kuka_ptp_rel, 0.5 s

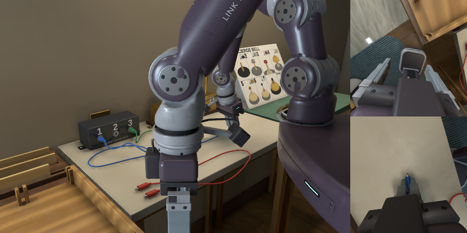R joints 57 18 40 105 -46 25 137, 185 -503 24, -27 -14 -95, -49 87 1, 12. L joints -9 10 20 114 1 34 8, 394 121 137, 0 0 -100, 0 -100 0, 94. Torso joints 661. Base. Camera 395 483 434, 1 -94 -34, -100 -1 -1

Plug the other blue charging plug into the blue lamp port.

R: PTP_REL {A1 8.21, A2 5.80, A3 -17.77, A4 -1.26, A5 26.70, A6 8.37, A7 -61.03}
R: GRIP(0.0)
L: PTP_REL {A1 -0.05, A2 0.07, A3 -0.03, A4 -0.08, A5 -0.03, A6 0.06, A7 0.07}
